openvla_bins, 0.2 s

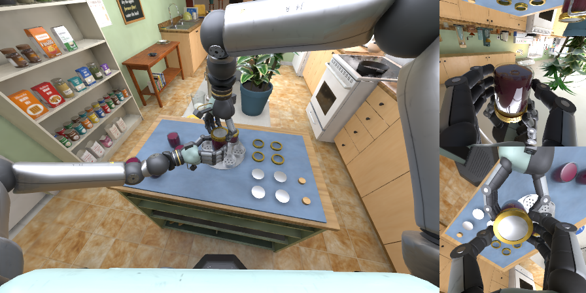R 4 -52 537, -1 67 74, -65 -57 50, 60, tips 0 -39 145, 23 34 146, 0 40 147, -23 30 146. L -5 -8 579, 91 -30 29, -42 -68 60, 63, tips 0 41 145, 23 -40 147, 0 -40 147, -23 -40 147. Base. Camera 1543, 0 -67 -74

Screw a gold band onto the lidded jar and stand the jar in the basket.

128 128 129 128 128 128 91 128 128 128 128 128 128 128 128 128 128 128 128 121 130 126 128 128 128 131 128 129 128 128 127 128 128 127 128 128 127 128 128 128 128
